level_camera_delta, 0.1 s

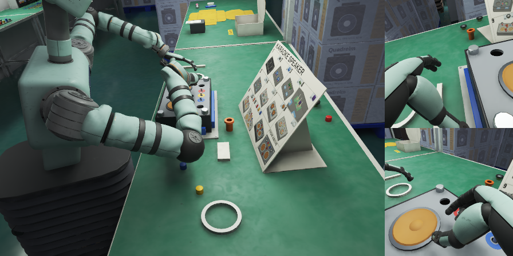R -69 492 1074, -31 71 63, 90 0 44, 22, tips 12 16 104, 12 63 105, 5 36 62. L -98 516 1251, 15 87 -47, -96 1 -28, 81, tips 13 30 90, 18 -109 91, 3 -109 92. Base. Camera 612, -5 54 84, 100 9 0

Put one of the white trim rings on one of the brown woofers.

R500500500500500500499t500500500i500500500m500500500 L518517552523516504500t500500500i500499500m500500500 B500500500
